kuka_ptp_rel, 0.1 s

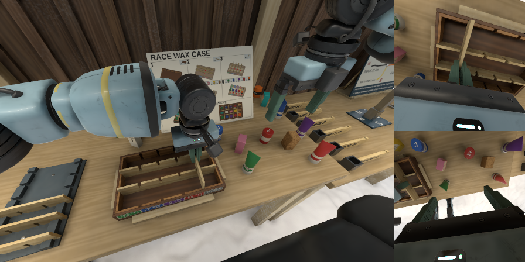R joints 150 65 -92 116 -68 105 -126, 420 -319 216, 0 0 -100, 0 -100 0, 110. L joints 131 0 -97 88 100 -83 87, 451 -83 68, 0 -1 -100, 0 100 -1, 5. Torso joints 342. Base. Head -16 45. Camera 214 -22 425, 68 -19 -71, -27 -96 0

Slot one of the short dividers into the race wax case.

L: GRIP(0.0)
